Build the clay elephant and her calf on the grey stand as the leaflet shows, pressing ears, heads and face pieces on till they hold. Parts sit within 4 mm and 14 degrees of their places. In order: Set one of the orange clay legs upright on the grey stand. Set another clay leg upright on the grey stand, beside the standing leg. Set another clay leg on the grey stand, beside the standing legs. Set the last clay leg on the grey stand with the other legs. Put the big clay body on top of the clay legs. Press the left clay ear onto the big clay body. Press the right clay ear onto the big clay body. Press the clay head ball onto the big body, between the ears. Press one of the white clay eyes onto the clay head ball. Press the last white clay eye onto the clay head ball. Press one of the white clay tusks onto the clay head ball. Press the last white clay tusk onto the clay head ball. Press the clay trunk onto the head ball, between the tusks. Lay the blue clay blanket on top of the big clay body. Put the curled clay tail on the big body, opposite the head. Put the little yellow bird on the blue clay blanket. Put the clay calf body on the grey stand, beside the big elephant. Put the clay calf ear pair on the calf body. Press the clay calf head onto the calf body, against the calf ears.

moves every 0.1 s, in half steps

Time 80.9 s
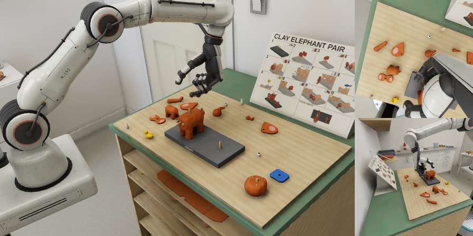C531 R492642533421555474552584517037t522526670i521606668m509562605r486557594l470555584e440560485

R496516532465558482500t500500497i500501500r500501500l501500500
R494516533464558480500m500500501r500500501l500500501
R495516530466558479500
R493518531467558477500
R491518532465558473500
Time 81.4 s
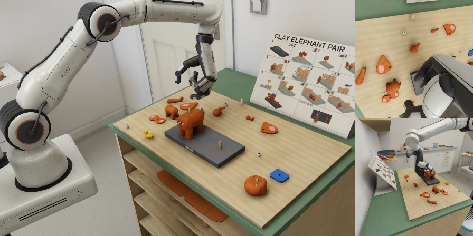C531 R491648543425566498561567458038t522526667i521608668m509562606r486557594l469555585e437561491

R490516534466556470500
R488518535469554467500
R488520533472552464500
R486520534473552461500
R486520534475552459500
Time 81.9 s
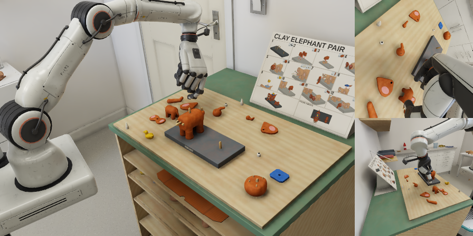C531 R490654554455589510544532416038t522526667i521608668m509562606r486557594l469555585e431562499

R485520532476552458500
R484524530479552454500
R484524530480548452500
R485524526484546450500
R486526523488544449500
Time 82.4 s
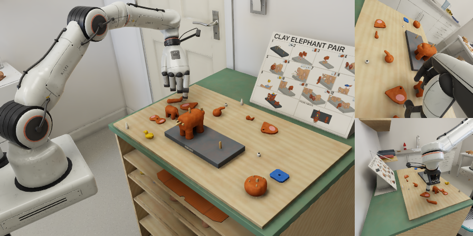C531 R488661562502600503507503400038t522526667i521608668m509562606r486557594l469555585e424567510

R487524516489540453500
R487522512492534460500
R491516506495526467500
R496510502498516475500
R497504499499508487500
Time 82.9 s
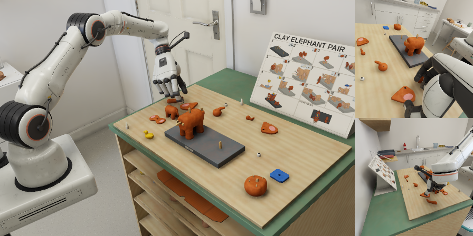C531 R488666564534594494482500402038t522526667i521608668m509562606r486557594l469555585e419573517

R499500498
hold
hold
R511518495
R521536494501500502500
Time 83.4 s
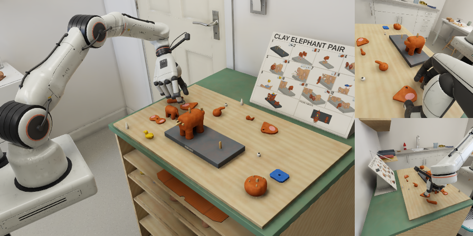C531 R490669564534594493481500402038t522526667i521608668m509562606r486557594l469555585e420574518

R519540492
R507528495
R499518498
R499514498
hold
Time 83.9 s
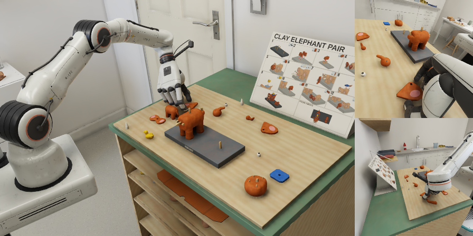C531 R491676563533594493481499402038t522526667i521608668m509562606r486557594l469555585e422579519

hold
hold
hold
R501504497t500502495i501497495
R501510497502500499500t501505491i502495491
R503512497t501505491i501495491
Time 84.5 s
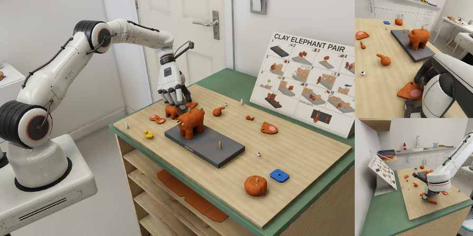C531 R492677563533594494481500402034t522528662i522604663m509562606r486557594l469555585e422580519

R503510497t501504492i501496493
R501506497t501503496i501495497
Rt500499502i500499500r500500499
Rt499502504i500497501m500500498r500500498l501500498
R499496498i500497500m500500496r500500496l501501496
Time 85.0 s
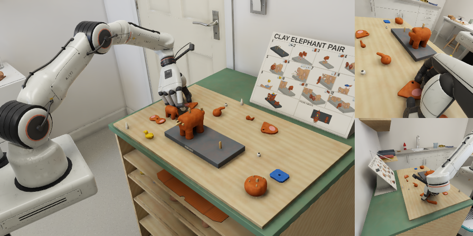C531 R492679563534594494481500402030t523531658i523601658m509562605r486557594l469555585e423580519

Rt500504499i501496498m500499495r500500496
Rm500500495r500500496l500501497
R499498498r500501497l500500497
Rm500501497r500501497
Rt500504497
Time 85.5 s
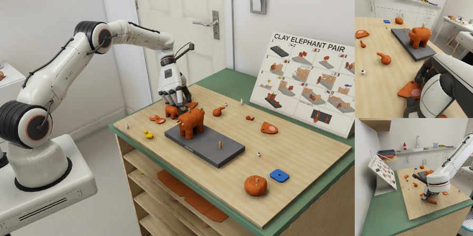C531 R492679563534594494481500402028t523532658i524600657m509562599r486558588l470556579e423580519

Rt501504497
hold
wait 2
Rt500505499i500495499m500500499r500501498l500501499
R500498496m500500498l500501498
Rt501506498i501494498m500500497r499501497
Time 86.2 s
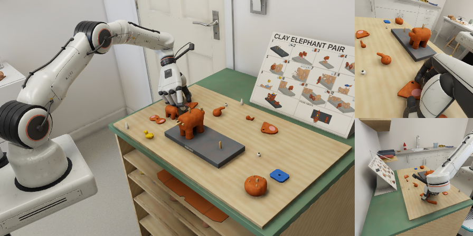C531 R492679563534594494481500402028t523532656i523600657m509562597r486559586l469557578e423580519

Rt501507498i501493498m500501497r499501497l501501498
hold
Rt501508497i501492497m500501497r500501497l501501498
R498494496
R498480496t501510497i501491497m500500497r500501497l500501498
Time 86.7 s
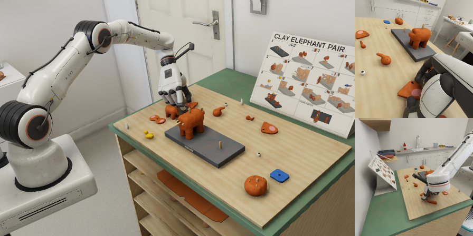C531 R492678563534594494481500402028t523532655i523600657m509564592r486560582l469558575e423580519

R500460496503504501500
R499438492511512506500m500500498r500501498l500501498
R500418483518522512500
R498398468527532519500
R496390454536542524500
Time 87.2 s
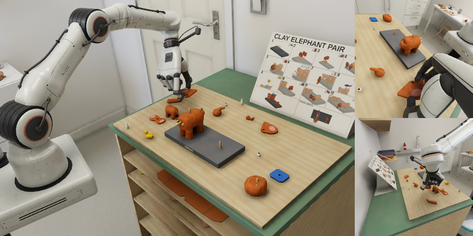C531 R491658559524597504462513408028t523532655i523600657m509563590r486561580l469560572e424568511

R494392438541548527500
R490404428544550530500
R488418423544550530500
R488430416545550531500
R484444414545552531500
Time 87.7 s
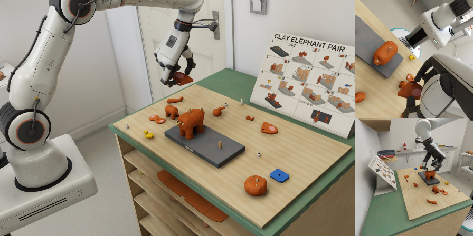C531 R488635542509593537421529446028t523532655i523600657m509563590r486561580l469560572e424545483

R485456411545550531500
R485468409544550530500
R485476409544550530500
R482486408545550531500
R482494408544550530500
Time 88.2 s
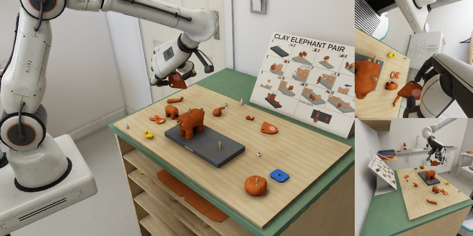C531 R484628520512573568401516500028t523532655i523600657m509563590r486561580l469560572e417534459

R481506411544550530500
R482514412544548528500
R484528414544548528500
R486538417544550528500
R488554423544550528500
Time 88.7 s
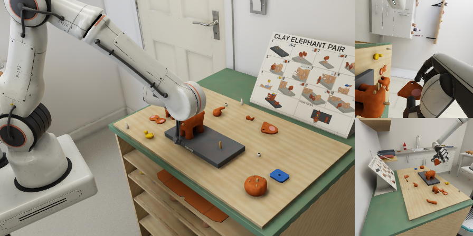C531 R481633498533546583413480546028t523532655i523600657m509563590r486561580l469560572e417534444

R490566433542548528500
R496580448539544527500
R503588464535542522500
R508586484527536519500
R513574499521526515500
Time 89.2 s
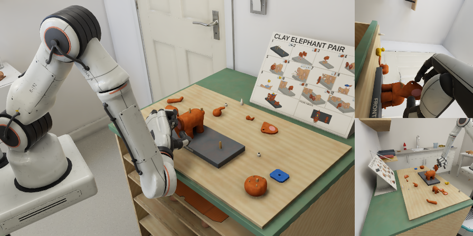C531 R484653487556528578443445561028t523532655i523600657m509563590r486561580l469560572e437550428

R515548511512516508500
R515522516503508503500
R510506513
R502500506498500501500
hold
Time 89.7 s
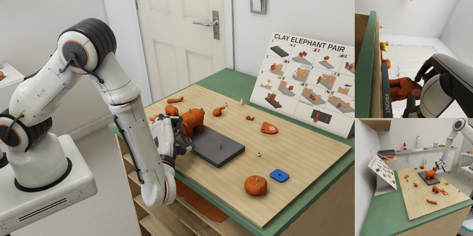C531 R487658489560526576447441561028t523532655i523600657m509563590r486561580l469560572e444557427

hold
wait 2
R498500501
R497500503
hold
hold
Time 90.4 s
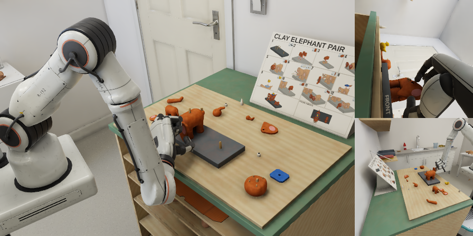C531 R487658489560526576447441562028t523532655i523600657m509563590r486561580l469560572e444557427

hold
R501498502
R502500506505502496500
R505500507509502494500
R505502507
R507500506502502499500
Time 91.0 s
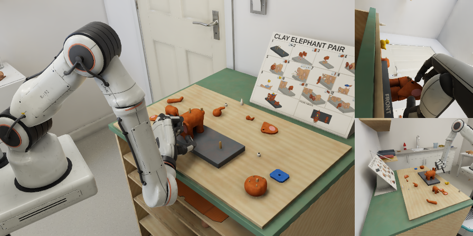C531 R488658491561522576447440560028t523532655i523600657m509563590r486561580l469560572e447560428

R505498507
R505498507
R505498507
R507500506
R507500506
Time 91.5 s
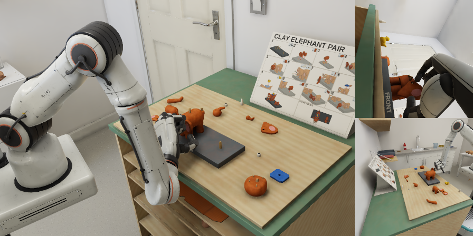C531 R490658493561522576447440560028t523532655i523600657m509563590r486561580l469560572e447560429

R505498507
R504498505
R497500499
hold
hold
R498498501
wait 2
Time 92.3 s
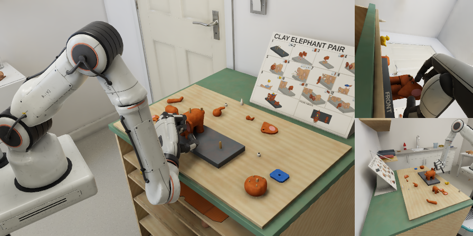C531 R490658493561522576447440560028t523532655i523600657m509563590r486561580l469560572e448560429

R496498500t501506499i501494498m500500499
R495498498t500501500i500498500m500500499
R491498493t500499501i500501500m500500501
R487498490t498499503i500502500m500500501
R485500489t499498504i499503501
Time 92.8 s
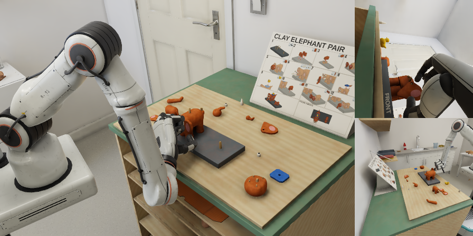C531 R489658491562522576447440560030t522531657i523601657m509563590r486561580l469560572e447560428

R485500489t497498505i498505507m500499506r500498505l500500503
R482498488t498498502m500498510l501497507
R479498485t498499501i499502504m500498511r500496507l500498505
R478500483t499499501m500500508r500499508l501497507
R478500483m500500505r500499506l501498505
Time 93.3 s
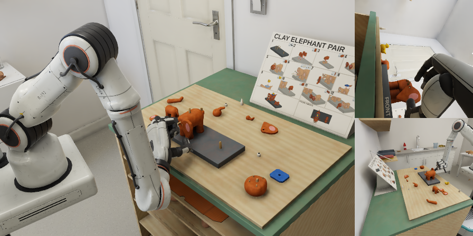C531 R483658487562522576447440560033t520529661i522605663m509562603r486557589l469556580e445559425

R485498489t501499501m500501503r500501505
Rt502499500r500500503l501500502
Rm500500501l500500502
R500500500
Rl500500501
hold
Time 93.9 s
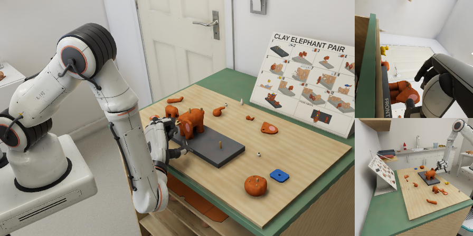C531 R482658486561522576447440560034t522528662i522605663m509562605r486557593l469555584e445559423

R500486500496500491500t500499504i500502505
R500466500491498478500
R503448501485498463500
R508438503482496451500t500499501
R515436505479494444500t500499501
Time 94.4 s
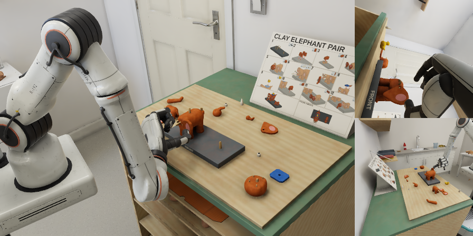C531 R484648486565513575434462564037t522527666i522608668m509562605r486557593l469555585e437550427

R522436506478492435500
R528440506477490434500
R535446505479488433500
R536452505479488433500
R540458508479488433500
